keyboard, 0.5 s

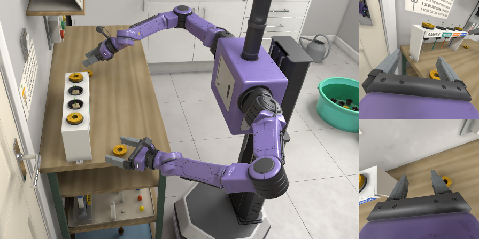R -356 813 1396, -83 56 -1, -2 0 100, 60. L -152 853 868, -92 11 37, 38 0 93, 94. Base. Camera 961, 5 63 78, 100 -8 0

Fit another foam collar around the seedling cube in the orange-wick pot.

R> a17 f46 w75 e5 z13
